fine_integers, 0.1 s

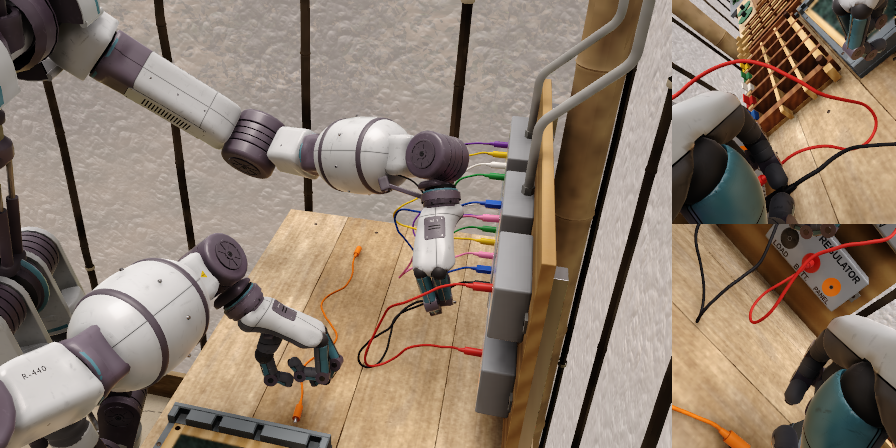R 505 -246 75, 7 -20 -98, 99 -7 8, 11, tips 24 36 133, 26 81 135, 8 54 93. L 735 -130 154, 22 -6 -97, 17 99 -2, 0, tips 25 -44 133, 27 -70 135, 9 -56 78. Base. Camera 571 -1038 872, -1 85 -52, 100 2 0
50480,-24558,7539,21603,20009,-1318,1123,2377,3604,13325,2583,8099,13507,825,5435,9305,73548,-12977,15399,2470,29024,-546,0,2487,-4354,13350,2721,-6954,13533,902,-5614,7847,0,0,0

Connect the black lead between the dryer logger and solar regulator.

49727,-25495,5041,22576,19021,-1736,1111,2367,3573,13317,2540,8126,13475,798,5451,9307,75377,-13547,12204,2460,28920,-528,0,2618,-5532,12843,2968,-5752,12819,905,-5617,7838,11,-2,-1
